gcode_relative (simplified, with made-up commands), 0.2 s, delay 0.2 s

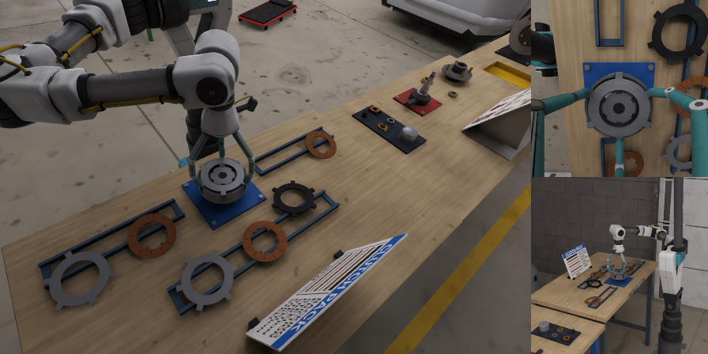R 480 -179 91, 0 -1 -100, 88 -48 0, 114, tips 0 -63 199, 55 31 200, -56 32 199. Base. Camera 894 -400 621, -49 43 -76, 59 80 8

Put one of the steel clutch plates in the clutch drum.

G91 G1 X0.4 Y0.2 Z-10.3 A0.0 B0.0 C0.0 S99.0
